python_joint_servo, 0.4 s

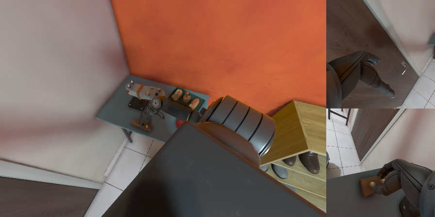R joints 1 33 -10 84 67 -61 -64, 432 -278 816, 0 0 -100, 55 84 0, 27, tips 12 20 104, 20 59 105, 5 59 105, -8 34 56, -18 33 50. L joints 16 147 -2 75 150 -81 -10, 367 435 1552, 0 0 -100, -100 0 0, 81, tips 13 10 103, 18 -89 104, 3 -89 105, -11 -90 102, -24 -88 86. Torso joints 863. Base. Head -50 54. Camera 99 -55 1523, 38 -45 -81, -76 -65 0
right.servo_j([0.024, 0.576, -0.167, 1.458, 1.163, -1.057, -1.114])
right.gripper.move(0.027)
right.move_thumb(0.012, 0.020, 0.104)
right.move_index(0.020, 0.059, 0.105)
right.move_middle(0.005, 0.059, 0.105)
right.move_ring(-0.008, 0.034, 0.056)
right.move_little(-0.018, 0.033, 0.050)
left.servo_j([0.279, 2.560, -0.043, 1.305, 2.613, -1.408, -0.182])
left.gripper.move(0.081)
left.move_thumb(0.013, 0.010, 0.103)
left.move_index(0.018, -0.089, 0.104)
left.move_middle(0.003, -0.089, 0.105)
left.move_ring(-0.011, -0.090, 0.102)
left.move_little(-0.024, -0.088, 0.086)
torso.move(0.863)
base.move(0.000, 0.000, 0.000)
head.move(-0.864, 0.946)

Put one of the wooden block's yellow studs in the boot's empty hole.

right.servo_j([0.038, 0.542, -0.185, 1.365, 1.166, -1.009, -1.189])
right.move_thumb(0.012, 0.020, 0.105)
right.move_ring(-0.008, 0.034, 0.055)
